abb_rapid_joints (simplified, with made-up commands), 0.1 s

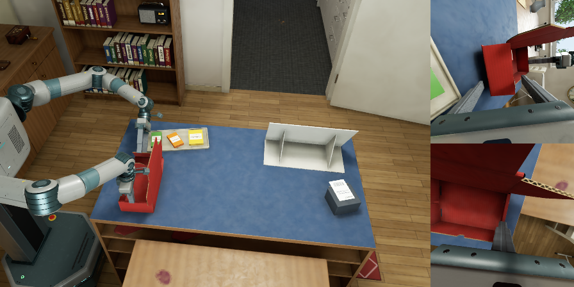R joints 103 16 -116 86 -73 71 -122, 642 -61 90, -3 -1 -100, 10 -100 1, 0. L joints 63 59 -72 92 -52 58 -163, 612 235 89, 6 -82 -57, 4 -57 82, 109. Torso joints 725. Base. Camera 1117 -955 1429, -7 69 -72, 99 11 1
T_ROB_R: MoveAbsJ [103.0,16.4,-116.0,85.9,-73.5,70.5,-122.0], v10, fine, tool0;
T_ROB_R: g_MoveTo 0.0;
T_ROB_L: MoveAbsJ [62.6,59.1,-71.8,92.0,-52.1,58.4,-162.6], v10, fine, tool0;
T_ROB_L: g_MoveTo 108.5;
Set_torso [724.7];
Set_base [0.0,0.0,0.0];

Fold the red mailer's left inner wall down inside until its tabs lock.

T_ROB_R: MoveAbsJ [101.9,16.1,-116.5,85.3,-73.7,70.2,-122.4], v60, fine, tool0;
T_ROB_L: MoveAbsJ [63.5,55.3,-73.0,91.3,-53.6,57.4,-161.1], v200, fine, tool0;
T_ROB_L: g_MoveTo 98.5;
Set_base [0.2,-0.1,0.0];
